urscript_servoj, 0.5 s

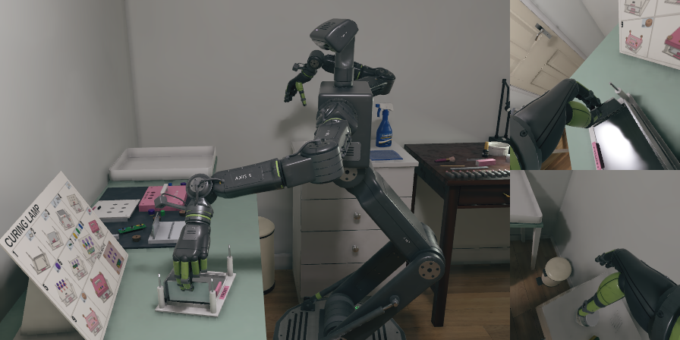R joints 85 130 -63 124 82 -77 39, 220 -564 259, 2 -1 -100, 74 -67 2, 96, tips 15 -12 123, 21 106 124, 4 106 125, -13 107 122, -28 104 102. L joints 43 86 -55 82 46 -77 92, 367 701 65, -3 8 -100, -4 -100 -8, 0, tips 15 -41 123, 24 -53 126, 6 -53 125, -11 -43 56, -22 -42 51. Torso joints 378. Base. Camera 52 1650 661, 15 -94 -31, -99 -15 -2
servoj([1.4832, 2.2679, -1.1057, 2.1719, 1.4387, -1.3352, 0.6788]) # right
rq_move(0) # right
set_thumb([0.015, -0.012, 0.123]) # right
set_index([0.021, 0.106, 0.124]) # right
set_middle([0.004, 0.106, 0.125]) # right
set_ring([-0.013, 0.107, 0.122]) # right
set_little([-0.028, 0.104, 0.102]) # right
servoj([0.7459, 1.5051, -0.9645, 1.4268, 0.8068, -1.3503, 1.6006]) # left
rq_move(255) # left
set_thumb([0.015, -0.041, 0.123]) # left
set_index([0.024, -0.053, 0.126]) # left
set_middle([0.006, -0.053, 0.125]) # left
set_ring([-0.011, -0.043, 0.056]) # left
set_little([-0.022, -0.042, 0.051]) # left
set_torso([0.378])
set_base([0.000, 0.000, 0.0000])

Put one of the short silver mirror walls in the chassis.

servoj([0.7387, 1.4973, -0.9685, 1.4205, 0.8008, -1.3375, 1.6128]) # left
set_thumb([0.025, -0.091, 0.084]) # left
set_index([0.015, -0.022, 0.107]) # left
set_middle([0.004, -0.027, 0.106]) # left
set_ring([-0.011, -0.043, 0.055]) # left
set_base([0.000, 0.000, 0.0002])
